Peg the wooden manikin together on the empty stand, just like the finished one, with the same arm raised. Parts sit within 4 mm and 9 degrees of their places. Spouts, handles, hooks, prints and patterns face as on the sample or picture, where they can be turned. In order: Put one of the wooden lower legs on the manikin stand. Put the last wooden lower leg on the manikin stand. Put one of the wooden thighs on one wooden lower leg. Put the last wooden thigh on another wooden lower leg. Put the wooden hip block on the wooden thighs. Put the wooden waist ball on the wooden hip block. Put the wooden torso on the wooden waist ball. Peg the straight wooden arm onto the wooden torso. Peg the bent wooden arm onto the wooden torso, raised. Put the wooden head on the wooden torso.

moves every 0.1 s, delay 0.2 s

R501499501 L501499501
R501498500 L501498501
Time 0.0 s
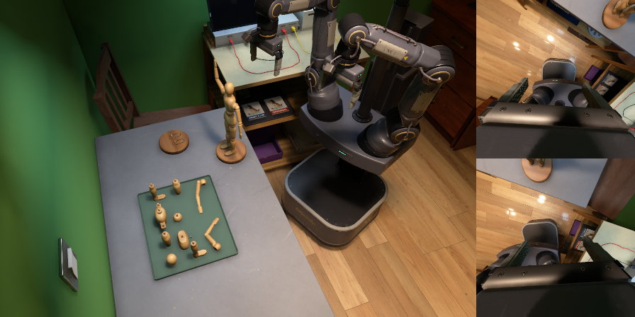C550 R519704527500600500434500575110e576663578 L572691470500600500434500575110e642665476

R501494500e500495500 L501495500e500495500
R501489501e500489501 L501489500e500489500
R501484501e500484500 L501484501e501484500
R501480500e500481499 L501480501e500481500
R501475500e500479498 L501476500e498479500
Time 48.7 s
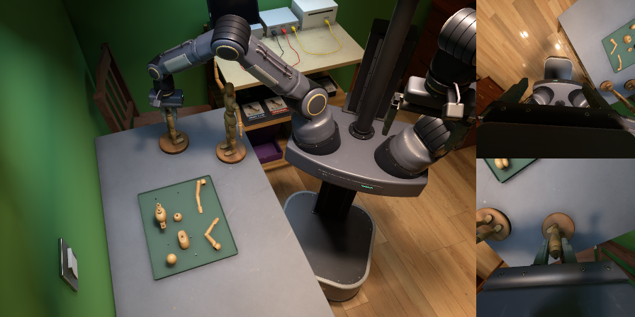C550 R433735490499600500400499505024e490632460 L585637375500600500407500536110e645611413

hold
R502504501
R502505501
R502506501
R501507501
R501508501
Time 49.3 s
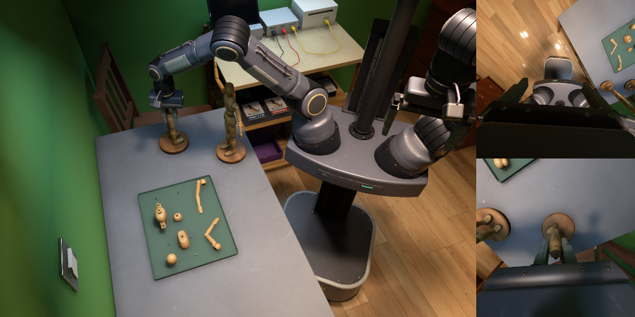C550 R433736490499600499400499505024e490632460 L585637375500600500407500536110e645611413

R502508501
R502505501
R502503501
R501501501
R501499501
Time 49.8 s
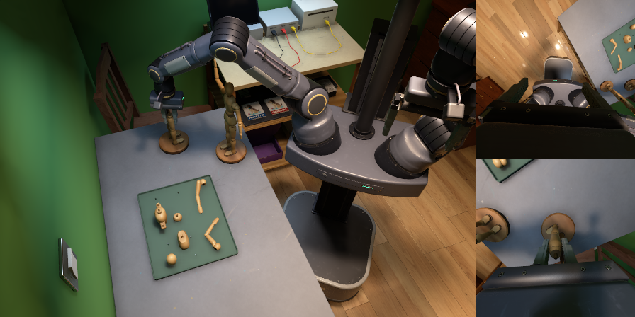C550 R433737490499600499400499506024e489633460 L585637375500600500407500536110e645611413

hold
hold
R502499501500500500528
hold
hold
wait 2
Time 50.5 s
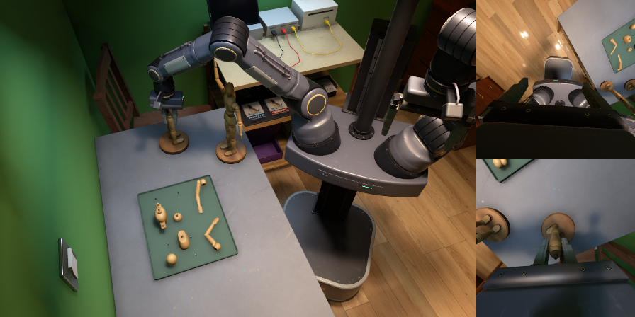C550 R433737490499600499400499506024e490632461 L585637375500600500407500536110e645611413

hold
hold
hold
R501497500
R501489500
R502479499
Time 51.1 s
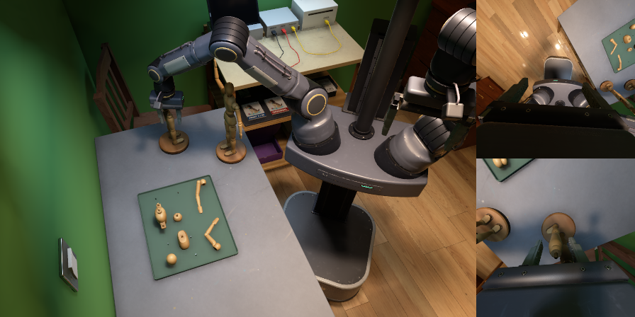C550 R433736490499600499400499505052e490632461 L585637375500600500407500536110e645611413

R503471492500498501500
R505470482500495500500
R507480468500494500500
R508493457500494500500
R509505452500495500500e509497484
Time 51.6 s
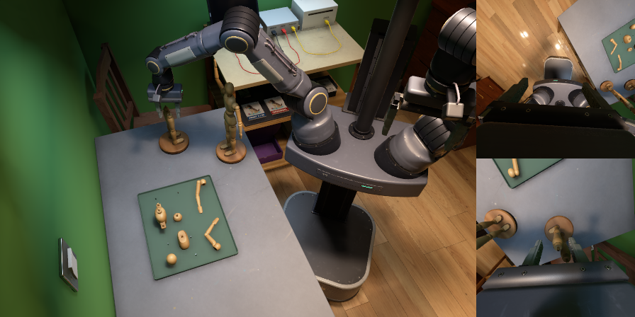C550 R434724482499600500400499500052e499625461 L585637375500600500407500536110e645611413

R509513450500495499500
R509516450500495500500
R509517451500495500500
R510517451500495500500
R510517450499495500500
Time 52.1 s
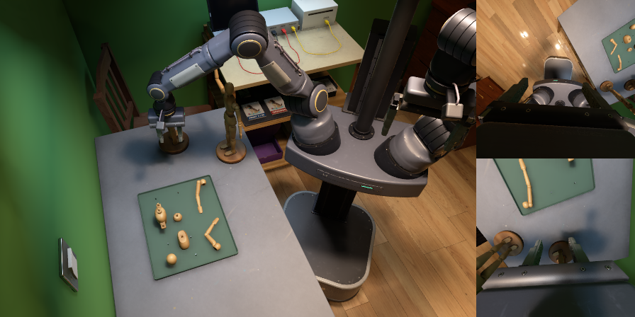C550 R439731455499600500401499490052e502625451 L585637375500600500407500536110e645611413

R509517451499495500500e501510473
R508517451500495500500
R509516451500495500500
R510517450500495500500
R509516452500495500500
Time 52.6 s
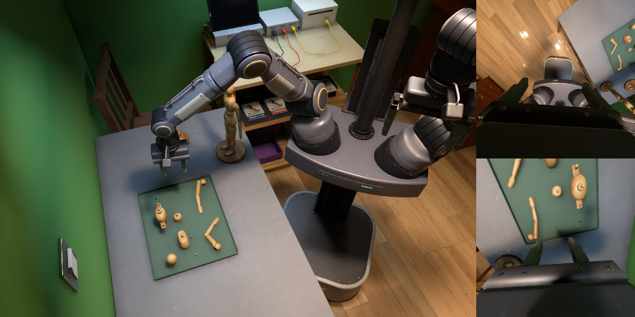C550 R443741427500600500402500480052e502631436 L585637375500600500407500536110e645611413

R509517450499495500500
R509517450499495500500
R509516453500495500500e504522472
R508514458500496500500e505521474
R507513463499497500500e504519479
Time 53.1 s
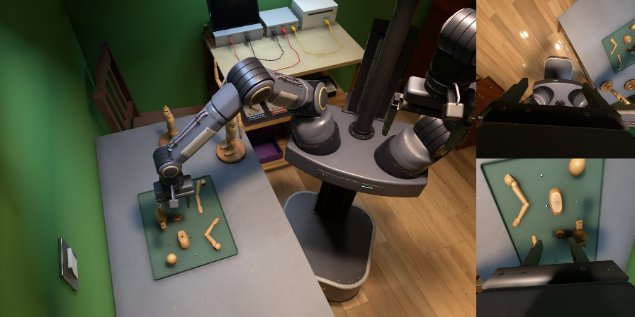C550 R448750400500600500404500471052e503641422 L585637375500600500407500536110e645611413

R505509473e502515485
R503505483e502510491
R502502492500500501500e501505496
hold
hold
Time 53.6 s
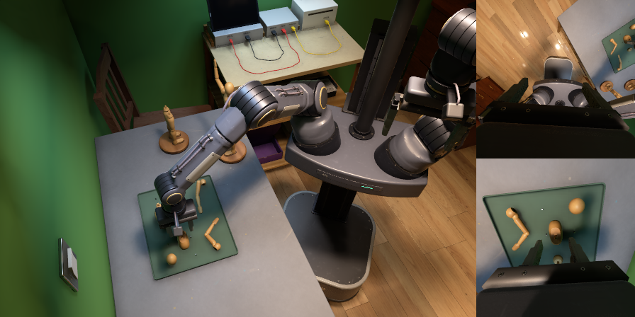C550 R450755387500600500405500469052e505648415 L585637375500600500407500536110e645611413

R501499501
R501500501
R501505501
R501512501500499500500
R500519500
R500521500
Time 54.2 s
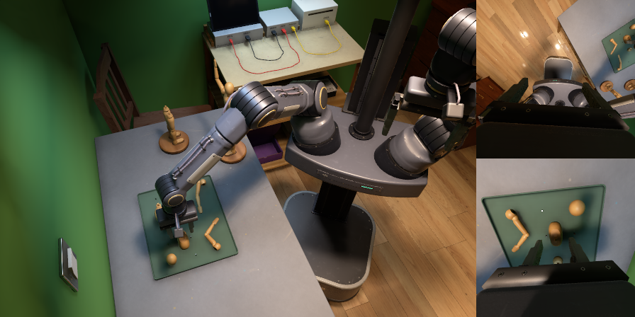C550 R450757387500600500405500468052e504649414 L585637375500600500407500536110e645611413

R501518501
R501511501
R501506501
hold
hold
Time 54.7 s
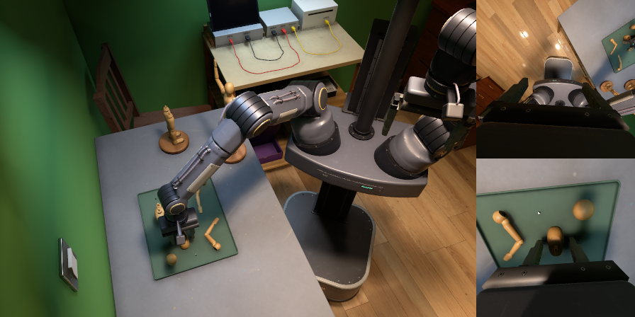C550 R450767387500600500405500468052e502655413 L585637375500600500407500536110e645611413

hold
R501498501500500500460
R501498501500500500460
R501499501500500500460
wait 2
R501499500500500500461
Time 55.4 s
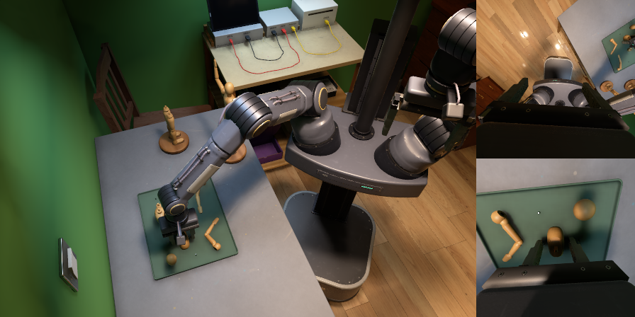C550 R450767387500600500405500468046e502654413 L585637375500600500407500536110e645611413

hold
hold
R500494501
R500486502
R499479511
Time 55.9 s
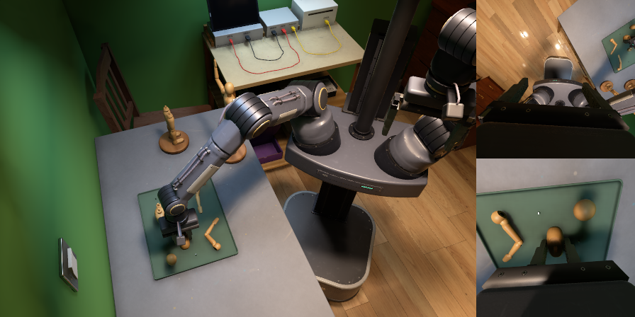C550 R450766387500600500405500468033e502654413 L585637375500600500407500536110e645611413

R497474524500499500500
R495472536500498500500e501475519
R494473544500498500500
R494476546
R492477548500498500500
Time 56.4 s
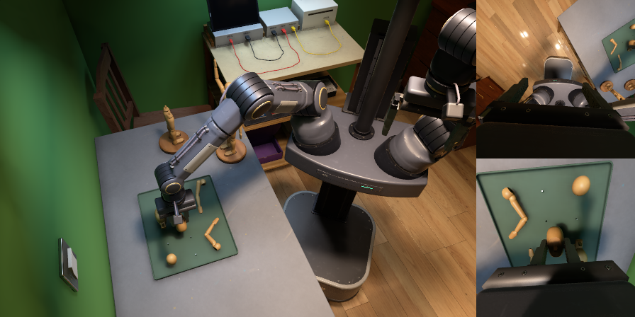C550 R447753401500600500406500466033e502642422 L585637375500600500407500536110e645611413

R492477549
R492478549500498500500
R493478548501498500500
R493478549501498500500e501486525
R493477548500498500500e501488524
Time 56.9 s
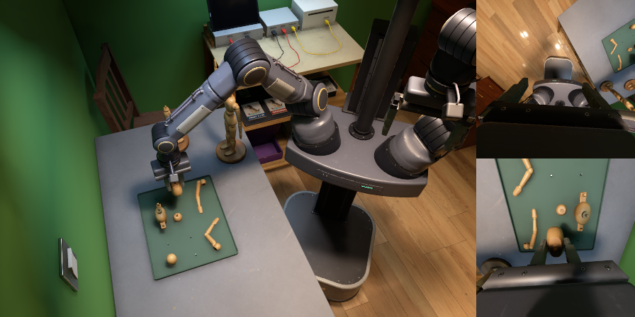C550 R442741427500600500407500462033e501631439 L585637375500600500407500536110e645611413

R492477548500498500500
R492478549500498500500
R493478549500498500500
R493478547
R493478547501498500500
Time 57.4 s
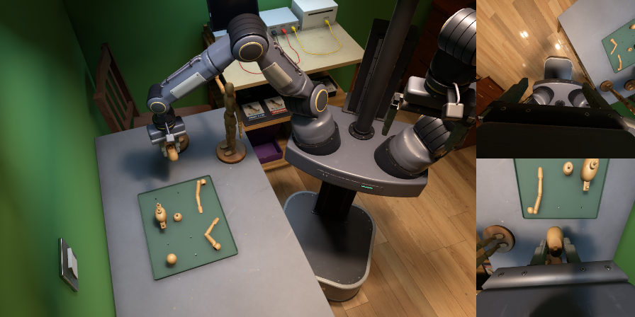C550 R438729454500600499409500459033e501624454 L585637375500600500407500536110e645611413

R493478548
R492478547500498500500
R493480547
R493483547500498500500
R494490540e491506506
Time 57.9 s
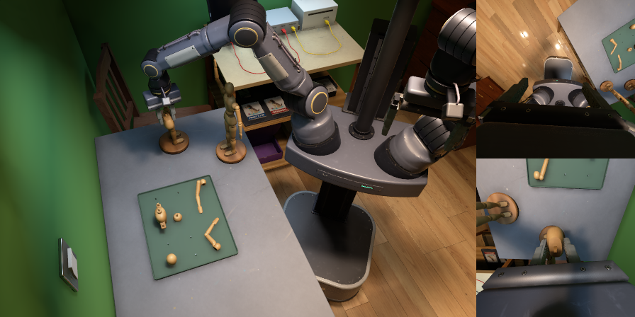C550 R433718480500600500410500456033e501623464 L585637375500600500407500536110e645611413

R496499530500499500500e490507502
R498506519
R500511510500499501500
R501511503
R502505501
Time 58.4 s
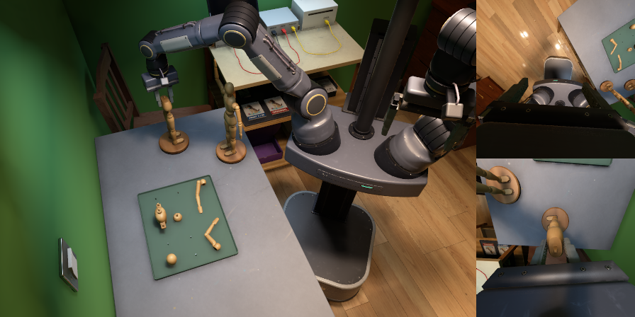C550 R430718494500600499411500454033e496626467 L585637375500600500407500536110e645611413

hold
R501499501
hold
R501499500
hold
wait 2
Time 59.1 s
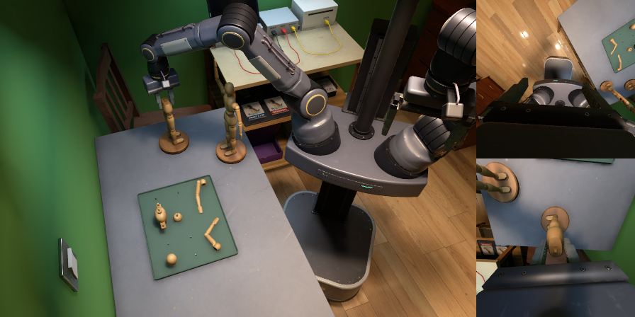C550 R430720494500600500411500454033e495627466 L585637375500600500407500536110e645611413

R502499500
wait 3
R502500501500501500500
R502502501
R501502501
R501502500
R501502500
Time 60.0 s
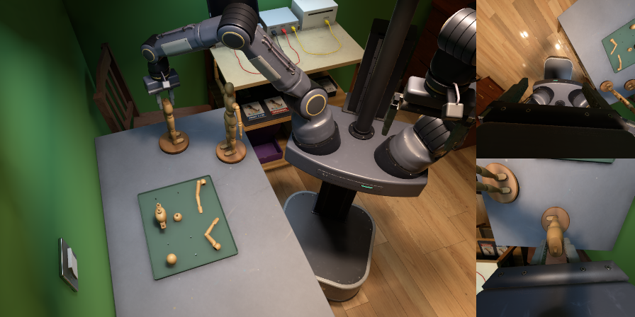C550 R431721494500600500411500455033e495627466 L585637375500600500407500536110e645611413

R502502501
R502503501
R502505500
hold
R502504500
